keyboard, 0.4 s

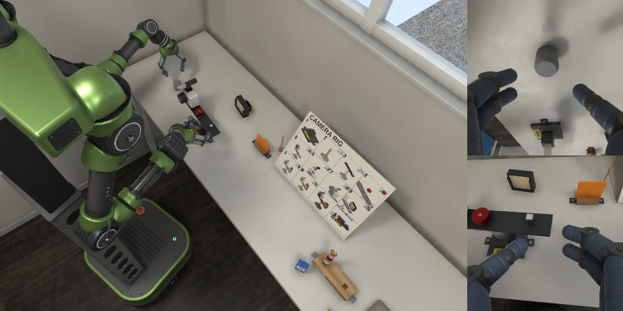R -126 1124 805, 55 64 54, 70 1 -72, 38, tips 0 -28 145, 12 27 147, -12 27 147. L -286 1217 1236, 9 97 -24, 94 0 35, 61, tips 0 40 145, 12 -39 146, -12 -39 146. Base. Camera 2124, 0 85 53, 100 0 0

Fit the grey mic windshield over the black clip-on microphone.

R> x1 L> d4 f43 s7
